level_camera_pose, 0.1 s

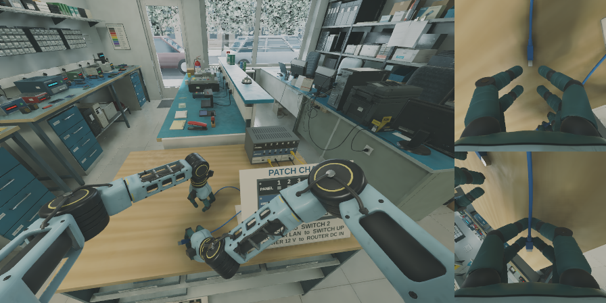R -124 588 257, -52 70 49, 22 66 -71, 0, tips 19 -5 129, 19 3 130, -19 10 130, -19 -13 131. L -105 576 396, 0 100 0, 88 0 -47, 23, tips 19 20 131, 19 -19 131, -19 -19 131, -19 19 131. Base. Camera 1469, 0 60 80, 100 0 0
R469647314448570549522566429000t500500500i500500500m500500500r500500500 L474644349500600500588500453023t500500500i500500500m500500500r500500500 B500500500

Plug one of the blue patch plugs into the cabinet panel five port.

Rt500529478i500458458m500458462r500545461 L474649349500600500588500453023
